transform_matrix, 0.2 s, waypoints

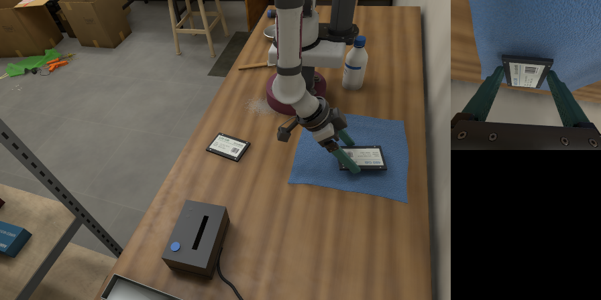R 223 176 35, -14 56 -82, -97 -24 0, 69. Camera 729 151 602, -59 -34 -73, -35 92 -15
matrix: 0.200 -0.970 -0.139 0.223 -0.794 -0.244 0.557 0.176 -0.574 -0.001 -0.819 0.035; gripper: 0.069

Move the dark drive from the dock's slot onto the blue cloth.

matrix: 0.198 -0.970 -0.141 0.223 -0.793 -0.243 0.558 0.176 -0.576 0.001 -0.818 0.022; gripper: 0.059
